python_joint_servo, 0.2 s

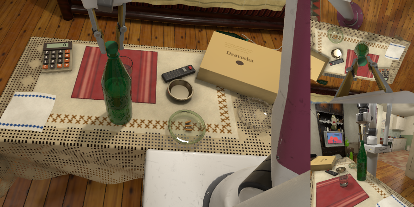R joints -40 20 105 0 54 -163, 379 305 354, 1 0 -100, -40 92 0, 31. Camera -49 209 743, 55 -4 -83, 3 -100 7
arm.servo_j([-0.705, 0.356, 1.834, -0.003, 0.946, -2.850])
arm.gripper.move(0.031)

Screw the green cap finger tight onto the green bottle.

arm.servo_j([-0.705, 0.370, 1.849, -0.001, 0.917, -2.852])
arm.gripper.move(0.000)
